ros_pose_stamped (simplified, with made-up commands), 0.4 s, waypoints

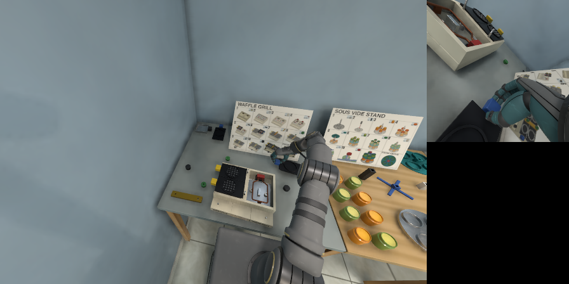R 571 -74 49, 0 0 -100, 8 100 0, 20, tips 13 22 105, 20 55 105, 5 55 104. Base. Camera 20 175 694, 69 15 -71, 21 -98 0
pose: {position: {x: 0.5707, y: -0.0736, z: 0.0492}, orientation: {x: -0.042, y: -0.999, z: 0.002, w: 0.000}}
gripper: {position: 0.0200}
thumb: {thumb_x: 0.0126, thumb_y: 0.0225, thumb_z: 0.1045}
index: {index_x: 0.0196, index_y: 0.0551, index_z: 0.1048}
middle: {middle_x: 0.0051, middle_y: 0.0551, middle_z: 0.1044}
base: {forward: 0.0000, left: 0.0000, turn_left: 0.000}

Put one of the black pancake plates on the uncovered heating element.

pose: {position: {x: 0.5702, y: -0.0740, z: 0.1293}, orientation: {x: -0.279, y: -0.960, z: 0.009, w: 0.003}}
gripper: {position: 0.0049}
thumb: {thumb_x: 0.0149, thumb_y: 0.0468, thumb_z: 0.0956}
index: {index_x: 0.0189, index_y: 0.0450, index_z: 0.1013}
middle: {middle_x: 0.0046, middle_y: 0.0440, middle_z: 0.1001}
base: {forward: 0.0001, left: -0.0004, turn_left: 0.000}
